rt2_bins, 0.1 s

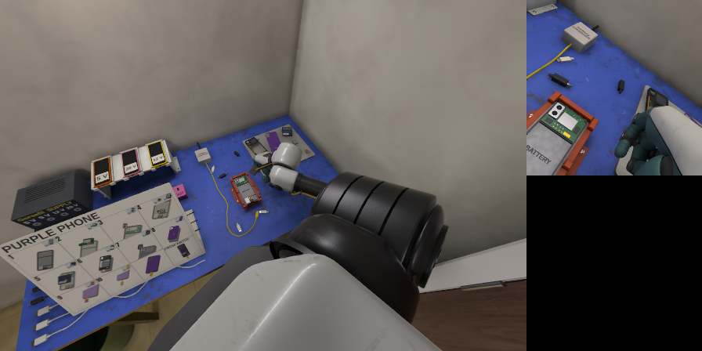R 351 -379 69, 0 10 -99, 96 -29 -3, 12, tips 18 28 106, 18 66 107, 7 43 74, -10 40 66, -21 39 59. Base. Head -47 55. Camera 40 -58 717, 39 -41 -82, -73 -68 0

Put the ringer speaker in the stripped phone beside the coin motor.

0 130 110 128 128 128 131 224 128 128 128 128 128 128 128 128 128 128 128 128 128 128 128 128 128 128 128 128
